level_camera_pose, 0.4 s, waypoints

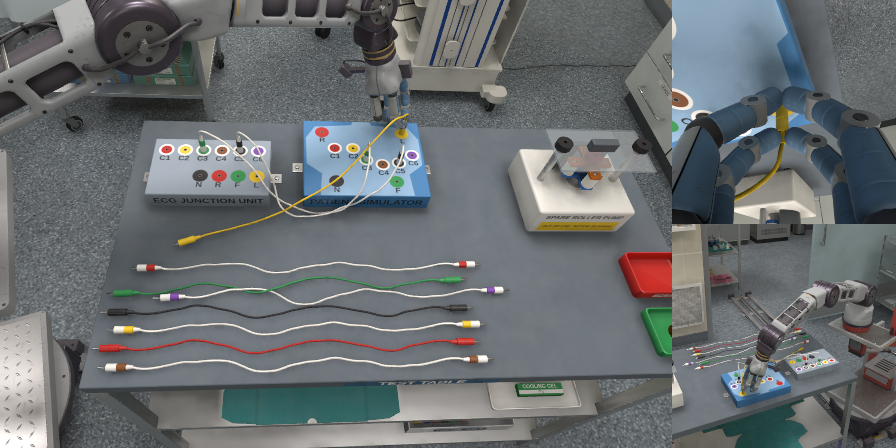R 177 692 720, 35 93 -10, 30 -2 95, 0, tips 18 -7 146, 18 6 146, -18 8 147, -18 -10 147. Base. Camera 767, 6 84 55, 100 -8 0
R544673430535593490530498595000t500500500i500500500m500500500r500500500 B500500500

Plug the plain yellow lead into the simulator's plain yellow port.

R544673430535593490530498595017t500490500i500511500m500509500r500492500
